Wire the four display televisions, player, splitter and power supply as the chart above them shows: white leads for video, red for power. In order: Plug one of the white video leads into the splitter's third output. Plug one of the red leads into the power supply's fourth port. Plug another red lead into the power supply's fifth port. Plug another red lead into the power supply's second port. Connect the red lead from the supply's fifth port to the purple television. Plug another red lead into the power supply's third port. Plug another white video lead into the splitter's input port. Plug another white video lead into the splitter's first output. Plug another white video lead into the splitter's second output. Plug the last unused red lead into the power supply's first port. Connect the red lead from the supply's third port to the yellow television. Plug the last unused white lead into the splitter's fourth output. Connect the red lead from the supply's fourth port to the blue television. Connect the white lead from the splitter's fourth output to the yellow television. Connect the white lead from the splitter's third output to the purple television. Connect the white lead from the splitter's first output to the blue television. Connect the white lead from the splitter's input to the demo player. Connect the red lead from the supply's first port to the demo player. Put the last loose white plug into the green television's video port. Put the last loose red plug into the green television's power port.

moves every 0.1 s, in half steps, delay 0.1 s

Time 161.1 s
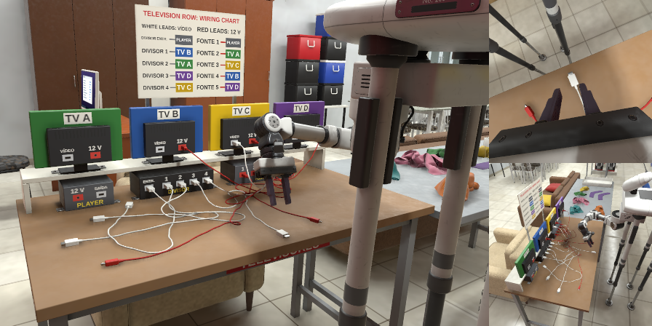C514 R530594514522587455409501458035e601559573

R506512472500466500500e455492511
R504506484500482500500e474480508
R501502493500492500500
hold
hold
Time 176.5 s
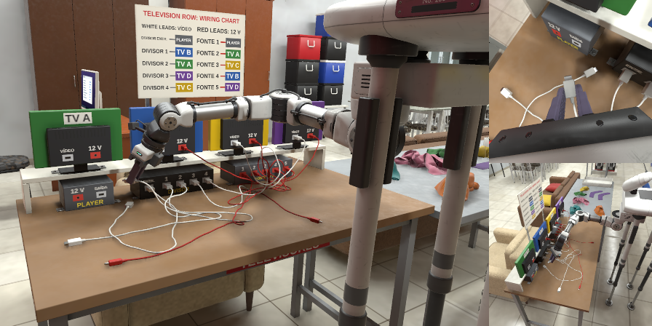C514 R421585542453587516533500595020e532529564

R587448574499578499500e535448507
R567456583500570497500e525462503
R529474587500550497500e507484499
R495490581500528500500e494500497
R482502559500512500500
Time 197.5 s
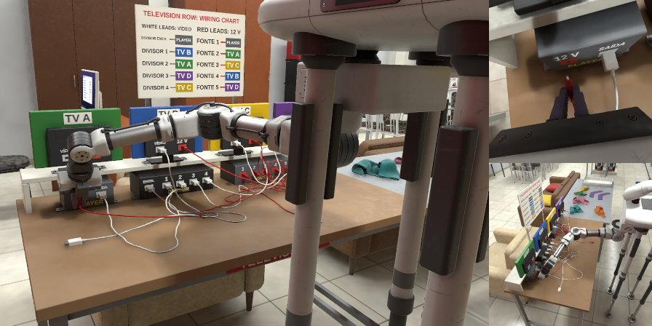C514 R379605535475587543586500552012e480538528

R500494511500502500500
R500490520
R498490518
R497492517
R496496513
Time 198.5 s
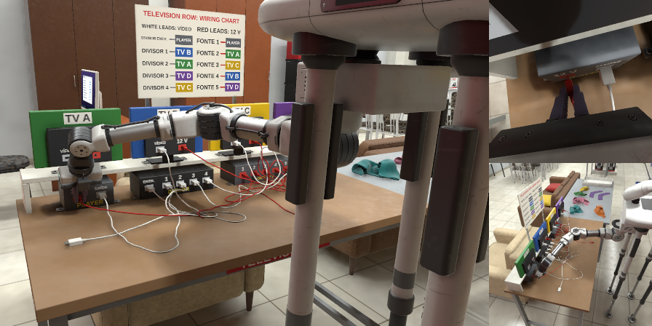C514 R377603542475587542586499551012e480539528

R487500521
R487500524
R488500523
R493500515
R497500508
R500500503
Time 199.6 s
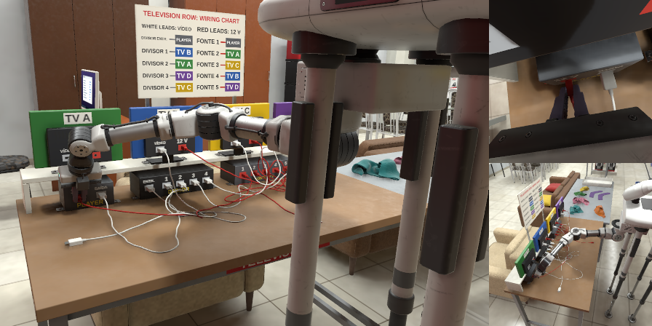C514 R376603543475587543586500551012e479538527

hold
hold
hold
hold
hold
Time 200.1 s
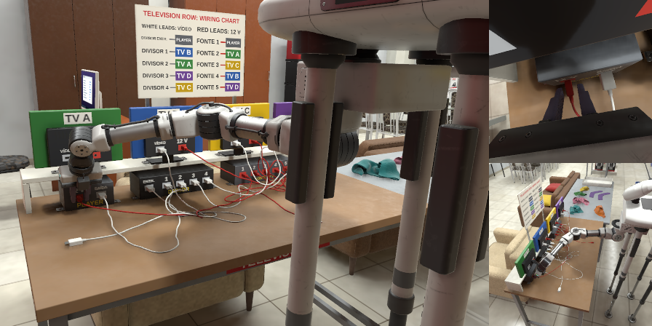C514 R376603544475587542586500551027e480538528

R500496497
R507484485
R517470469500500500508
R530456448
R540450430e527458519
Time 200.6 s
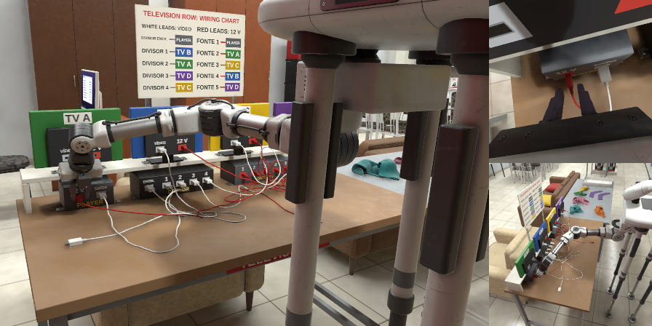C514 R379599539475587543586500551027e481536529

R549448410500496500500e524454516
R553452400500486500500e528456517
R549462399500460500500e539462526
R538474404500436500500e545476532
R523490421500422500500e548492534
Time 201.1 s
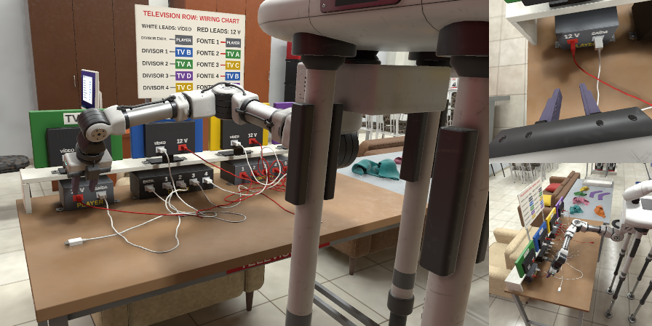C514 R392587514466586537573500568035e489525534

R512502438499416499500e545510534
R508514445499414499500e544518533
R508520448500414500500
R508526448500414500500
R506528449500418500500
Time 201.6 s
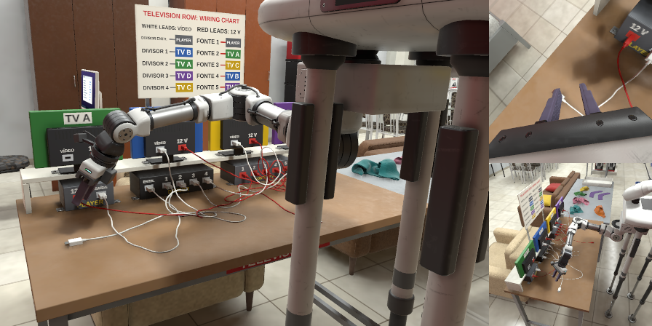C514 R395590498450587503505499600035e500527543

R506528458500428500500e508536509
R506524463500440500500
R504518476500458500500
R502512484500474500500
R501506493500488500500
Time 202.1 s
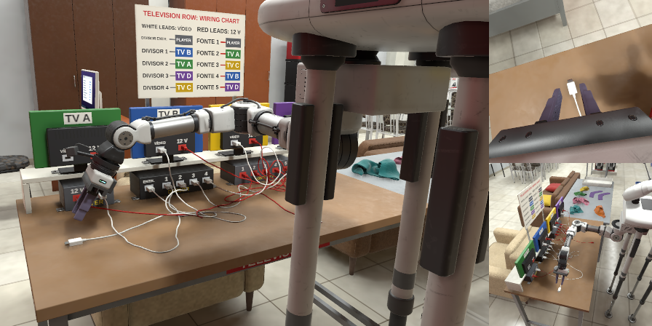C514 R397596489456587476452500588035e502537545

R500500497500496500500
R500500500
hold
hold
hold
R500518500
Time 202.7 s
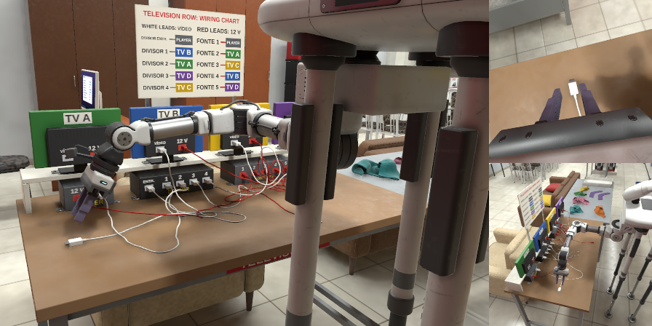C514 R397596488457587474449500586035e502539545

R499536499
R497550500e494520497
R497552500
R497546500
R500538500
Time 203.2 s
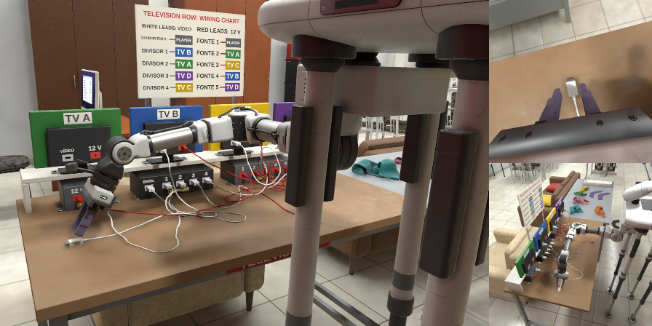C514 R396607488457586474449500586035e501543544

R500532500
R500524500500500500465
R500514500
hold
hold
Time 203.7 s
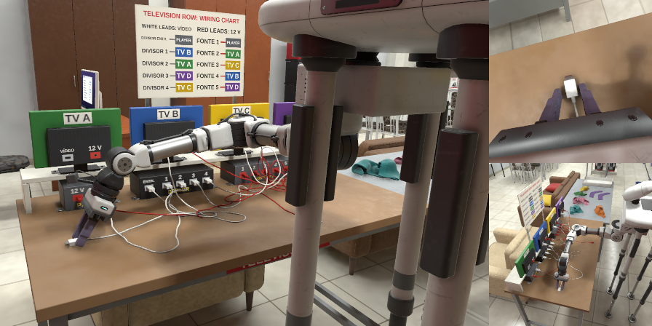C514 R396612488457586474449500586035e500548544

hold
R497506506
hold
hold
R499484504503500500500
R497456506503504500500e503468503
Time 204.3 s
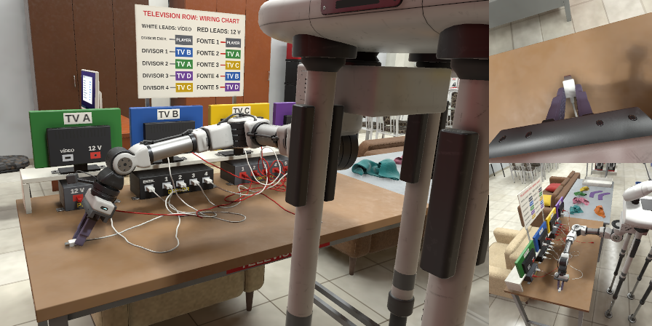C514 R396612487457586474449501586020e500548544

R496424510501518501500e501446504
R493410518500536500500e500436500
R487420530500558500500e499430496
R483434539499576499500e486434486
R484442544499584499500e480440480
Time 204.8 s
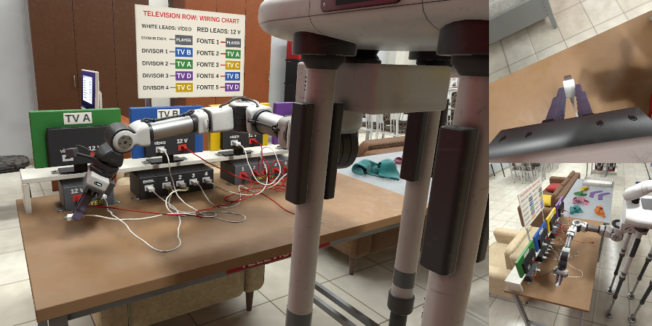C514 R395595492452587487473499596020e501534544

R485444545500586500500e469448471
R484446544500586500500e462452464
R483446548500588500500e455458457
R478448558500586500500e452462451
R473454566500582500500e450476449
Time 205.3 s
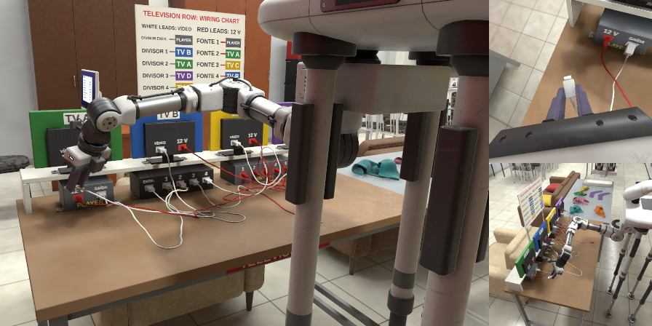C514 R390580504457587525550499587020e492521536

R463468579500562500500e455494457
R454482587501540501500e462508467
R454496587501520501500e473516479
R457504576500508500500e476520481
R468506556
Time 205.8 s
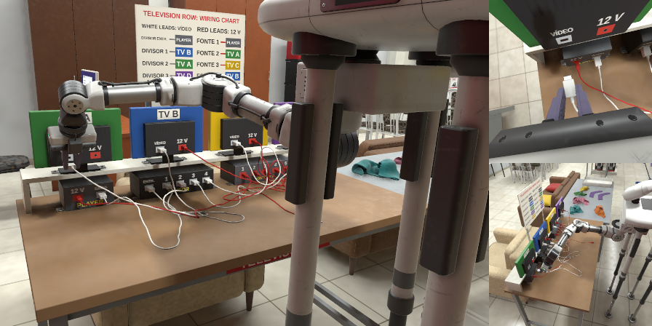C514 R380572525474587542585499553020e481519526

R478506535
R489504517
R496502504
R499500501
hold
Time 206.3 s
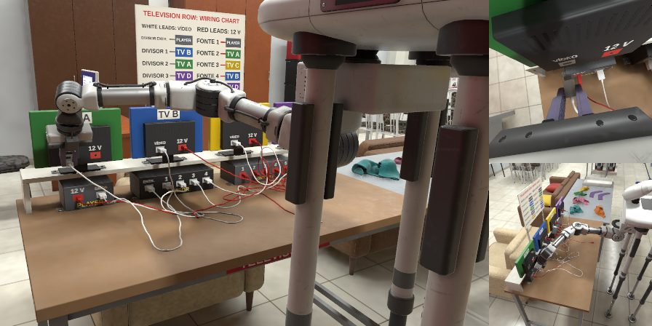C514 R375573533475587542586500552020e478522523

hold
R499496507
R498490516
R497490517
R496494516
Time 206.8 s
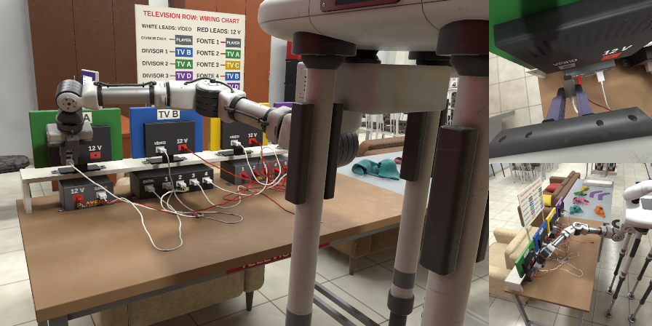C514 R374572535475587542585500552020e478522523

R494498511
R493500510
R494500511
R493500513501500501500
R491498514
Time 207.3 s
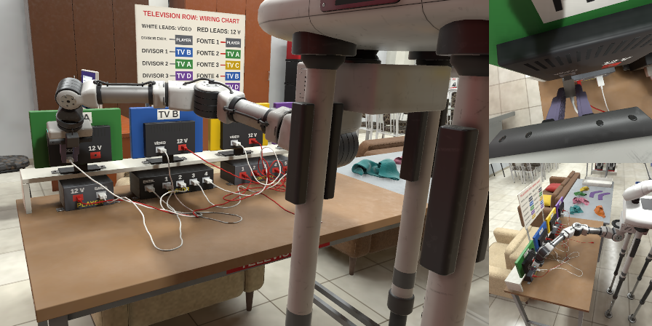C514 R373571538475587542585500552020e478523523

R491500517
R489500520
R487500521
R489502520
hold
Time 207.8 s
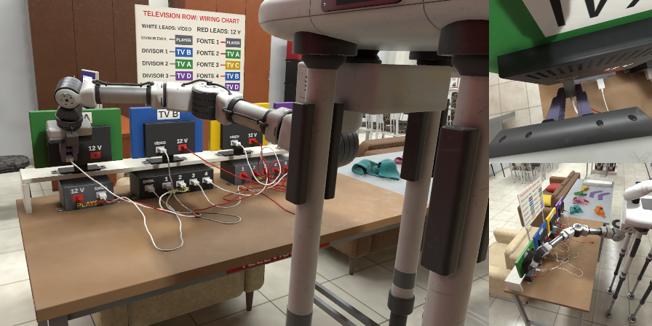C514 R372571540475587542586500552020e476524521

R497500508
R500500503
R500500500
hold
hold
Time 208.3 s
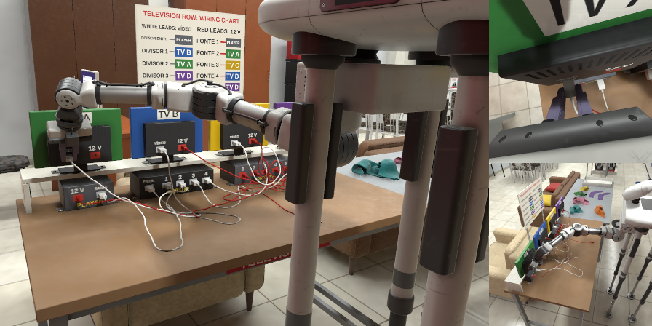C514 R372571540474587543585500552020e477524522

R501500501500500500515
hold
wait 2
R500500500
hold
R503492492
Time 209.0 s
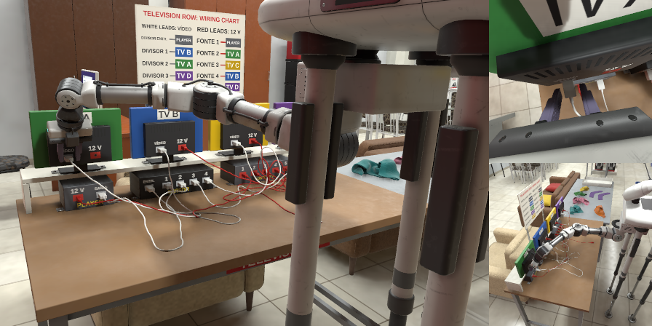C514 R372571541474587543585500552035e477524522

R512480477e508476503
R524468459500500500492
R536464440
R549470421500498500500
R566482410500494500500e541464527
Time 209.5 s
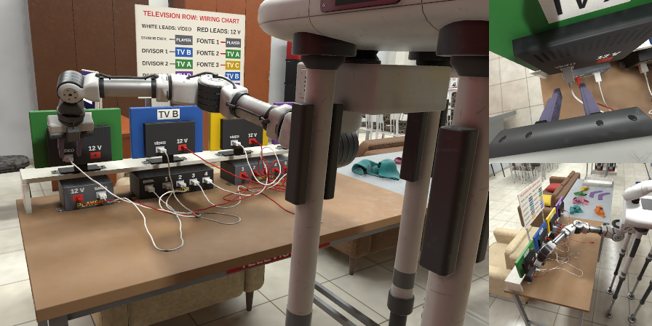C514 R377565532474586543585500552033e480518524

R584494417499480499500e562464543
R602504439499464499500e587474563
R612514468499448499500e614490579
R616520495499436499500e636506585
R619524510499432499500e653518579
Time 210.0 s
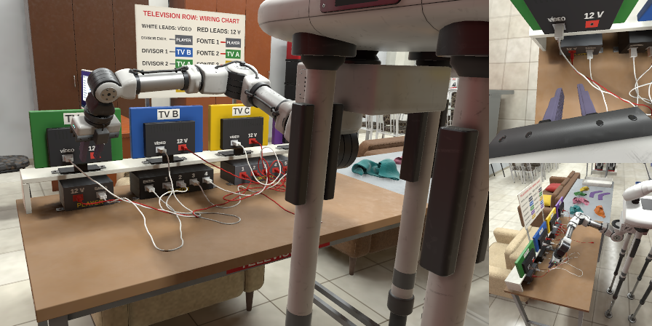C514 R400565515464586536570499572027e500511538

R620524514500430500500
R620524514500428500500
R621524515499426499500
R623524517500426500500e662568517
R623524517500426500500e654570500
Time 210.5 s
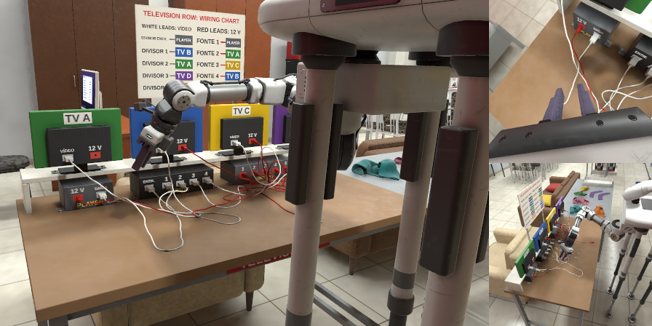C514 R432571518451587507512499599027e542521554

R623526517501426499500
R626526517501426499500
R626526517500426500500
R626526517500424500500e592568463
R624528515500424497500
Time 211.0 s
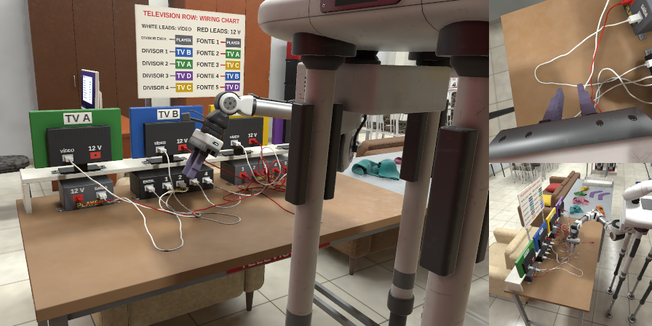C514 R466578522457587474447499585027e579542550

R627528515500424497500
R627528515501426499500e554540464
R627528515501426499500e546524466
R627526515500424497500e541506471
R627526518500424497500e546456472
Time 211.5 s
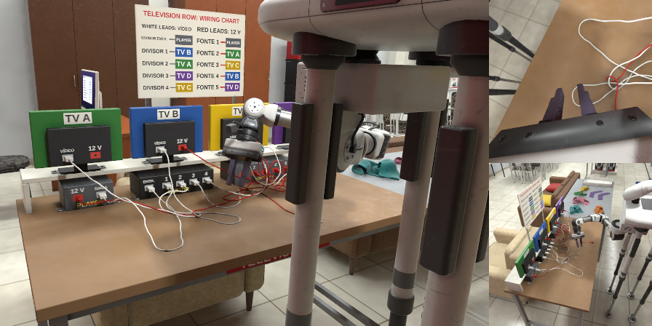C514 R499585526483587453405499532027e596553540

R629526520501424499500
R630526518501424499500
R626526517501424499500e543400464
R623524520501426496500e534306461
R616520518503432497500e527364456
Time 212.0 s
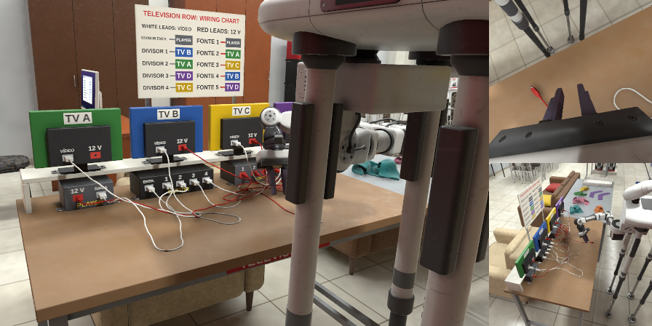C514 R533592531517587453407499464027e609542531

R596518515500444500500e526464458
R572512513500458500500e527490465
R549510508501470499500e514484478
R525504503501482499500e507482487
R510502502e497490497
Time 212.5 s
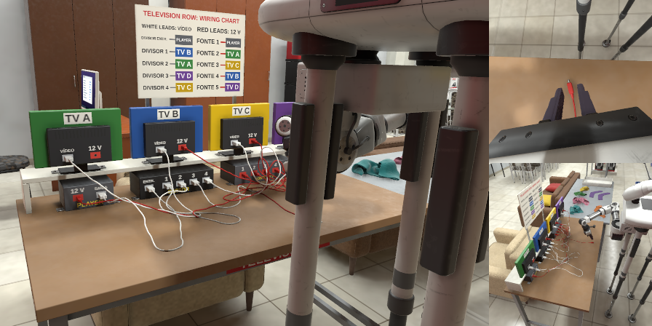C514 R556596534537587466433499426027e615523521

hold
hold
hold
R497516500
R497536500500502500500
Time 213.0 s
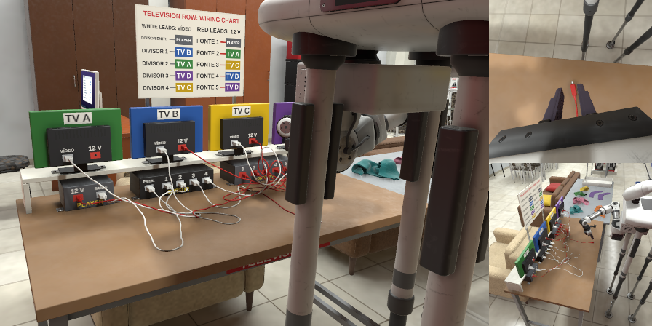C514 R557596534538587468435500424027e615522521

R499548499
R499550499500502500500
R499546499
R499538499
R499530499e496510507
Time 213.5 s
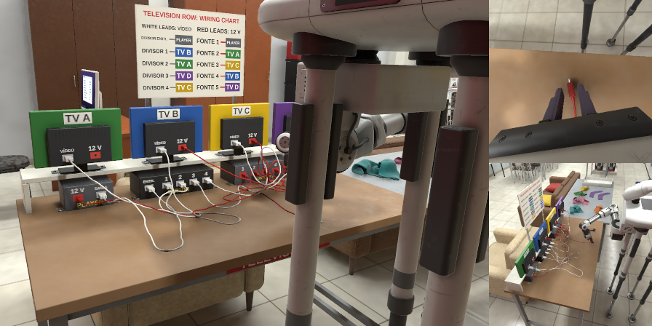C514 R557609534538586467434500425027e615529523

R500522500500500500473
R499512501
hold
hold
hold
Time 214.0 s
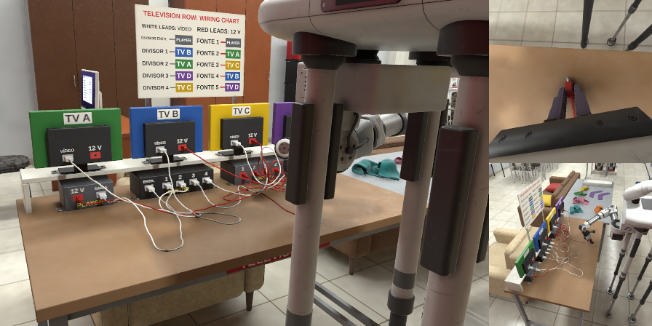C514 R556612534538586467434500425013e614531525

hold
hold
hold
R500482500501502501500
R497458500501504501500
R479436498501516501500
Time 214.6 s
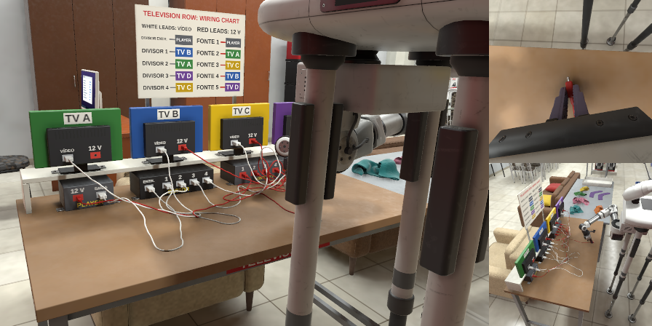C514 R556610534537587467433500425012e614530524

R451428498500530500500e484470513
R414442498500552500500e466480534
R384464496499572501500e457498545
R371476495497580503500e454502545
R367476496497582503500e457502539
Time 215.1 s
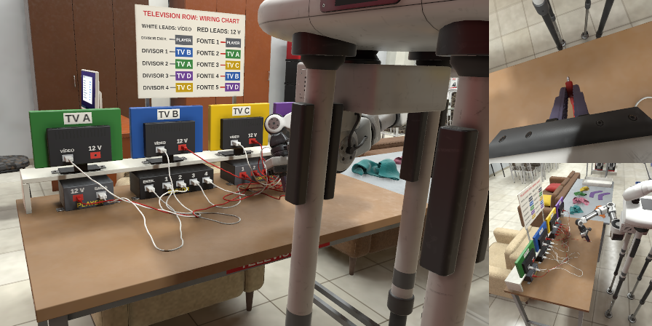C514 R536596533520587455408501461012e609525529

R367476496499584501500e462496532
R367476496499584501500e464490527
R367476499500584503500e466484522
R367476499500584503500e463474519
R367474499500582503500e455460519
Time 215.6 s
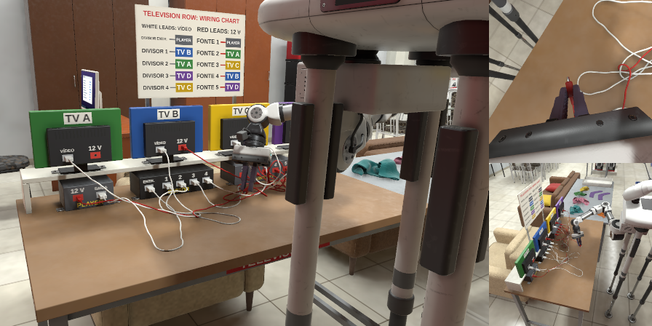C514 R501589532484587454406501535012e598523538

R367474499499582504500e446452519
R368474497499582504500e439456521
R368476497500582503500
R374476497500578503500
R381476496500574503500
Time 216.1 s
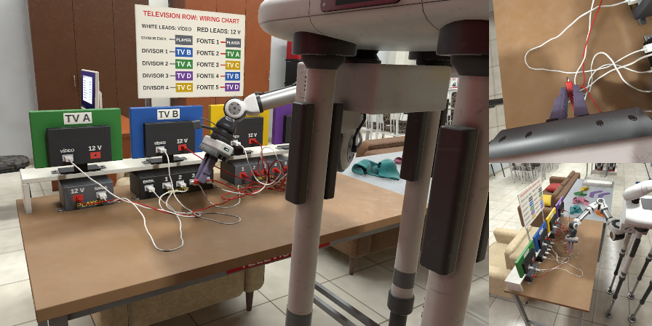C514 R466583532457587478456500590012e581509543

R393478496499568501500e384414485
R401480496499562501500e397460498
R405482498499560501500e402492509
R395480499500566503500e390512516
R384478499501572501500e370536519
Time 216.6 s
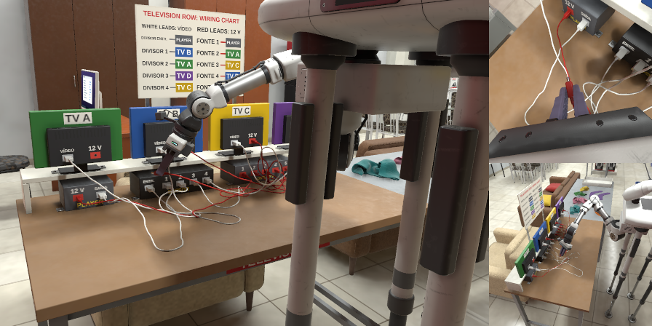C514 R439578531452587506515501599012e552493543

R377478500501578501500e353560516
R376480502501580501500e342578504
R378482507501574501500e343594491
R387488519500566500500e352578469
R406498536500550500500
